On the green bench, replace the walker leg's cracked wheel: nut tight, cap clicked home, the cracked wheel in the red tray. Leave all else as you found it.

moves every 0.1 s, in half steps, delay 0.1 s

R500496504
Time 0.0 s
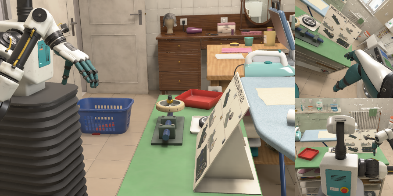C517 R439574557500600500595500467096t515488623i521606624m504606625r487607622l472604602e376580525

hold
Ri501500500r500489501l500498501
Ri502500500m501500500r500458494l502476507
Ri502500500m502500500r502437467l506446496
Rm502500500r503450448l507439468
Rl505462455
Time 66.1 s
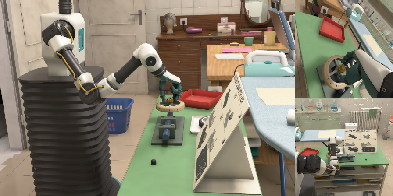C517 R518618643500600500594500535039t515520624i524574625m507574625r490540566l479539559e433612653

R498498503500604500500t500505500i500496500m500495500
R498498503498602499500
R498496503497600501500t500505500i500496500m500495500
R497498505498602503500t500504500i500496500m500495500
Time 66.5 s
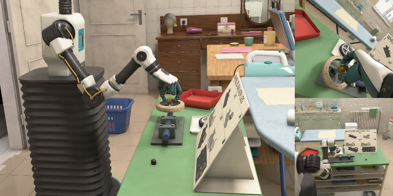C517 R518618644501600501592499461030t515524624i524570625m507569625r490540566l478539560e436618674

R499496506499588502500t500504500i500496500m500495500
Rt500504500i500496500m500495500
R499498502499496502500t500504500i500496500m499500500
R499498502499448502500t500501499i500501500m500498499
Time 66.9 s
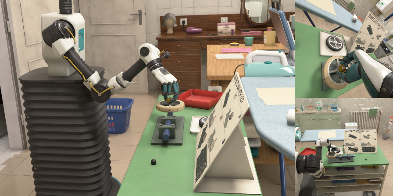C517 R518618644501600500573500432024t515527625i524566625m506566626r490540566l478539560e440617683

R499498502499416502500t501508498i499498499m500496498r500500499l501500499
R499496502499402502500t501514496i499495498m500492497r500500497l501500497
R499496502500400500500t501517495i499493498m500491497
R501496503501400498500t500516495r500500497l501500497
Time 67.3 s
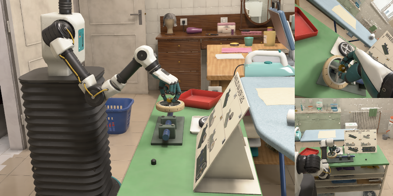C517 R518618644499600500598501482022t516529624i524566625m506565625r490540564l479539558e436618671

R501494503501400498500r500500497l500500498
R501494503501400498500l500500498
R501494503500400500500t499516495r500500497l500500498
R501494503502400501500
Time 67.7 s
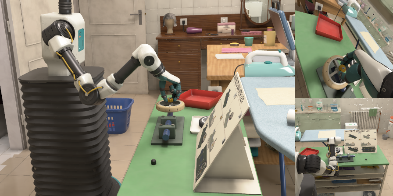C517 R518618644500600499580501559021t515529624i524566624m506565625r491540560l479539555e436609650

R501494503503410499500t500510497i499496499m500495498
R501494503503442499500t500502500i500499500m500499500r500500501l500500501
R498494503501486498500t501499500i500502500m500502500
R498496503500540500500t500497500i500504500m500504500
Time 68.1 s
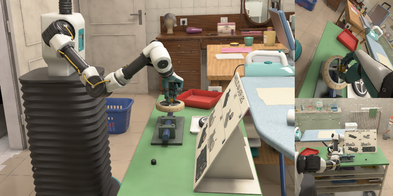C517 R518618644500600500549500587024t515527624i524566625m507566625r491540560l479539555e443602648

R496498502500584500500t500494500i500507500m500508500r500500501l500500501
R496498502500602500500t500493500i500507501m500507500r500500502l500500502
R498496503500602500500i500504501r499501504l500500503
R500496504500602500500
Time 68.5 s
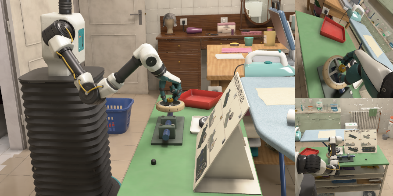C517 R518618644500600500593500537038t515520624i524574625m507574625r490540563l478539557e433612653

R500498504498604499500t500506500i500495500m500495500r500500503l500500503
R498498503498602499500t500506500r500500502
R498496503499600502500i500494500m500495500
R498498503499602502500t500504500i500495500m500495500
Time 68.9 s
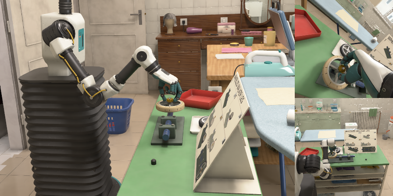C517 R518618644501600501593500463028t515525624i524569625m507569625r490540566l478539559e436618673

R500496504499592502500i500495500m500495500
R499496506497550501500t500504500i500494500m500495500
R498496503496500502500t500501500i500499500m500499500
R499498502498452503500t500507498i499496499m499496498r500500499l501500499
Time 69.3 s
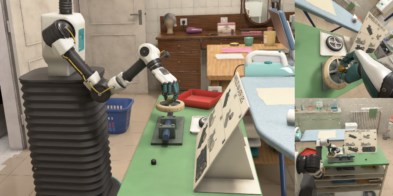C517 R518618644501600500572499431024t515527625i524565626m507566626r490540566l478539560e440617684

R499498502499418502500t501514496i498493497m499493496r500500497l501500497
R499498502500402500500t501517495i498492497m500492496
R499496502500400500500r500500497l501500497
R499496502500400500500i499491498m500492498r500500497l501500498
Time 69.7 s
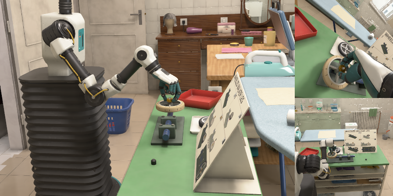C517 R518618644500600499599500489021t515528624i523565625m506565625r490540563l479539557e435617666

R499494502502400501500l501500498
R499494502502400501500r500500497l500500498
R499494502503400499500
R499492502501400498500m500492497r500501497l500500498
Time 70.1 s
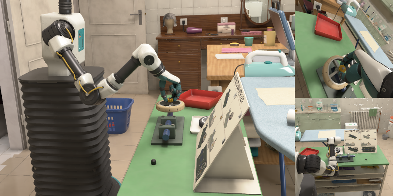C517 R518618644499600499581501558021t515528624i524564625m506565625r490540560l479539554e436609650

R499492502501408498500
R501490503503438499500
R501490503503470499500t502516495r500501498l500501499
R499492502500490500500
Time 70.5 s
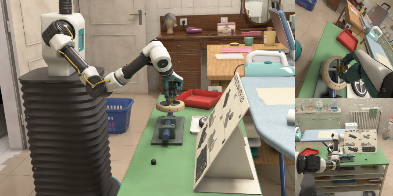C517 R518617644500600500546500589021t515528624i524564626m506564625r490541557l479540552e443601648

hold
Rt501516495r499501499l500501499
hold
R498492503
R498482503
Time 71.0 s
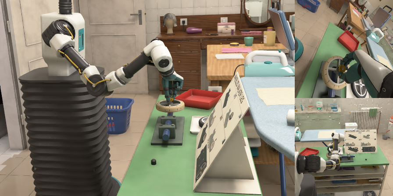C517 R518617644500600500545500589021t516528624i524564626m506565625r490542556l478541551e444601648

R499470502
R499466502
R497466498
R493472484500508500500
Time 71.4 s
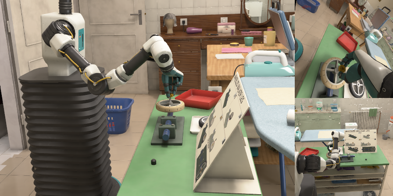C517 R518611643500600500545500589021t516528624i524564626m506565625r490542556l478541551e445598647

R491480462500518500500
R486488435500526500500
R480492413500532500500
R478496405500534500500
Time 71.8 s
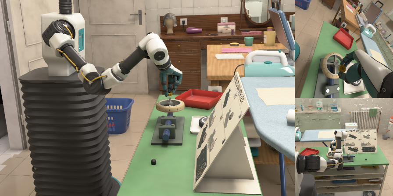C517 R516608630500600500561500580021t516528624i524564626m506565625r490542556l478541551e440596638

R476496404500534500500
R478496405498534499500
R479496403498536499500
R479496403500536500500
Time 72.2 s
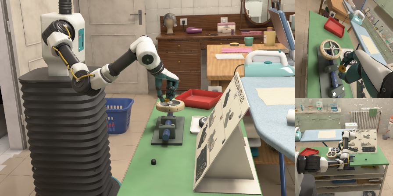C517 R512608609500600500579500561021t516528624i524564626m506565625r490542556l478541551e431591627

R477496402500534500500
R477496402498534499500
R476496404498534499500
R478494405498534499500
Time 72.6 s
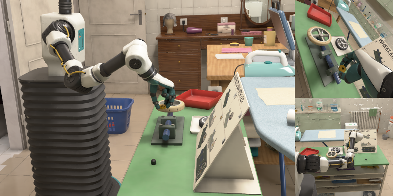C517 R507609587500600501592500539021t516528624i524564626m506565625r490542556l478541551e426585621

R479494403498534499500
R478496405498534499500
R479500408498536499500
R480520418497540501500
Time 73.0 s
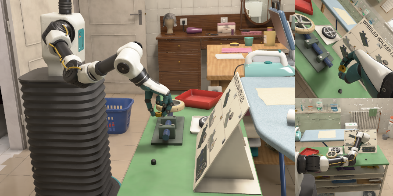C517 R503609566501600501599499514021t516528624i524564626m506565625r490542556l478541551e428578618

R484544434499540502500t500516495r500501500
R490572466499538502500
R496588491498536499500
R500594504498534499500
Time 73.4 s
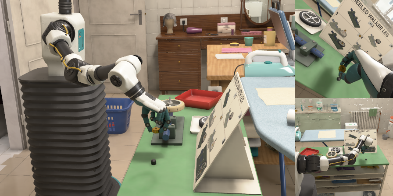C517 R501621556500600501599500488021t515528624i524564626m506565625r490543556l478541551e428578619

R499586506498532499500
R499568506497522501500
R497546505497514501500
R498528503
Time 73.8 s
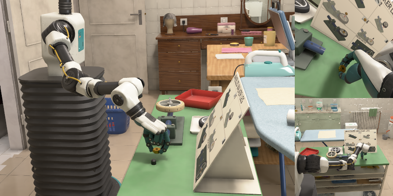C517 R501639556500600500595500468021t514528624i524564626m506565625r490543556l478541551e424590623

R498520503t501511497i499494498m500494497
R500510504t500503499i500498499m500498499
Rt500499500i500501500m500501500
R497496505t500497500i500504500m500504500
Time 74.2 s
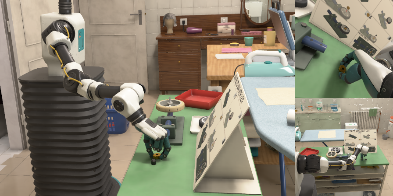C517 R501642556500600500595500468023t514527624i524564625m507565625r490543556l478541551e425590624

Rt500495500i500507500m500506500
Rt501490500i500512500m500511500r500500503l501498503
Rt501490500i499512500m500508500r500499504l501498505
Rt501492500i499510500r500498507l500499504
